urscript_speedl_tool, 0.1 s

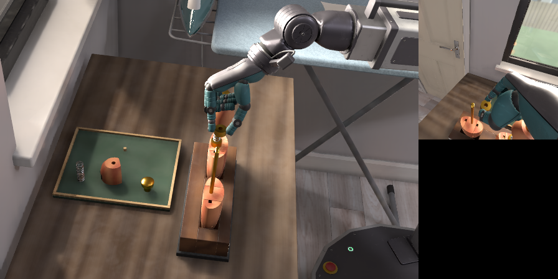R 89 775 849, -4 89 -46, -99 1 11, 4, tips 16 30 122, 15 64 122, 7 34 77, -8 30 70, -17 31 62. Base. Camera 1053, 6 69 72, 100 -9 0

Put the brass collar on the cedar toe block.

speedl(in_tool([0.045, 0.001, 0.022, -0.05, -0.09, 0.07]), a=5)
rq_move(255)
set_thumb([0.000, 0.000, 0.000])
set_index([0.000, 0.000, 0.000])
set_middle([0.000, 0.000, 0.000])
set_ring([0.000, 0.000, 0.000])
set_little([0.000, 0.000, 0.000])
set_base([0.000, 0.000, 0.00])
